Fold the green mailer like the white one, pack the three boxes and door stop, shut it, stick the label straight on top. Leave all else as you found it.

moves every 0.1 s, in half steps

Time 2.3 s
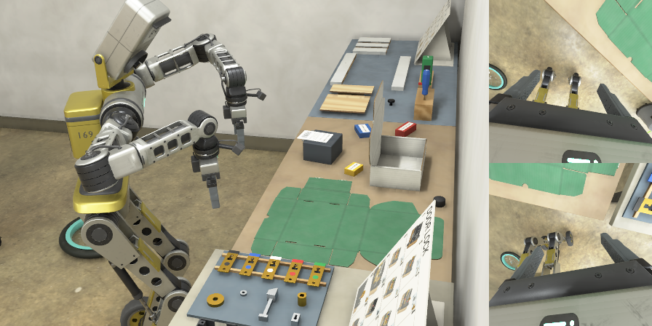C528 R465707599506599511511511401110e402662554 L481710689500600500511500401110e456650757

R523486536512498492500e526526499
R523482539510496494500e534524500
R523478541510494494500e538518501
R524474543509494492500
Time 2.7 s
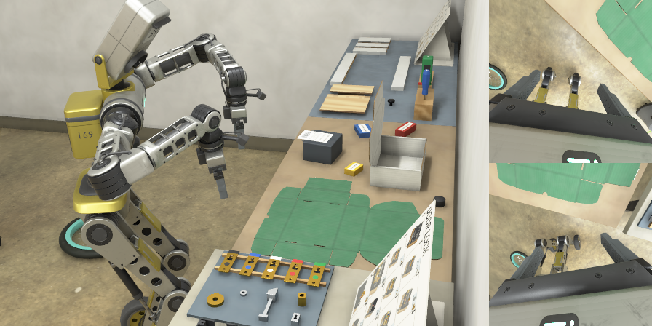C528 R470703607510597520514518403110e409667554 L481710689500600500512500401110e456650757

R522470544506492492500
R521466543503492492500e545502509 Le499500498
R520464541502492490500e539492511
R520458541501492489500e543482513 Le498498501
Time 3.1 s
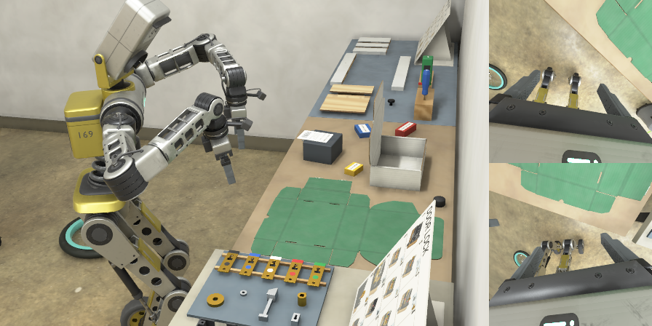C528 R475696617515596524521520404110e419668556 L481710689500600500512500401110e456650757

R517458538498494491500e541478514
R513460534495494491500e536474514
R511460531495494491500e532468515
R509460526494496490500e526466515
